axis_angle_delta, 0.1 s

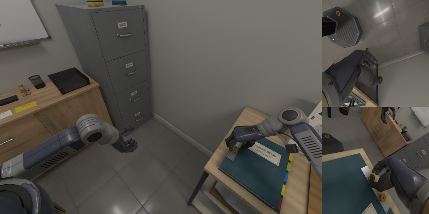R 494 -264 59, 1 0 -100, 2 100 0, 25, tips 15 27 124, 23 67 126, 6 67 125, -10 40 66, -22 39 60. L 446 217 102, 84 -34 -43, 43 -9 90, 47, tips 15 -16 124, 21 -78 125, 4 -78 125, -13 -78 122, -28 -80 109. Base. Camera 115 16 596, 73 14 -66, 19 -98 0

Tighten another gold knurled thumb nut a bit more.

right position: 0.0 0.0 -0.9; rotation: -0.01 0.19 0.98 3.1; gripper: 2.5; thumb: 0.1 0.0 0.0; index: 0.0 0.0 0.0; middle: 0.0 0.0 0.0; ring: 0.0 0.0 0.0; little: 0.0 0.0 0.0
left position: 0.0 0.0 0.0; rotation: -0.98 0.20 0.04 0.1; gripper: 4.7; thumb: 0.0 0.0 0.0; index: 0.0 0.0 0.0; middle: 0.0 0.0 0.0; ring: 0.0 0.0 0.0; little: 0.0 0.0 0.0
